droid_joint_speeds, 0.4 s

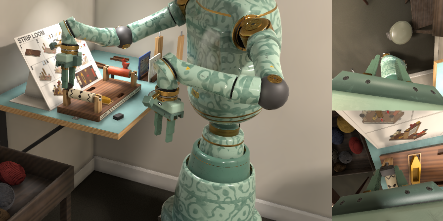R joints 66 22 -42 75 97 -127 -58, 603 -188 109, 8 10 -99, -69 -72 -13, 37. L joints 66 66 -60 117 116 -116 100, 431 325 125, 0 0 -100, 26 -97 0, 43. Torso joints 288. Base. Camera 957 1424 741, -40 -82 -40, -91 40 7

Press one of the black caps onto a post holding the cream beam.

[0.05, -0.07, 0.01, -0.20, -0.01, 0.02, -0.10, 0.76, 0.00, 0.00, 0.00, 0.00, 0.00, 0.00, 0.00, 0.61, 0.000, 0.000, 0.000, 0.000]
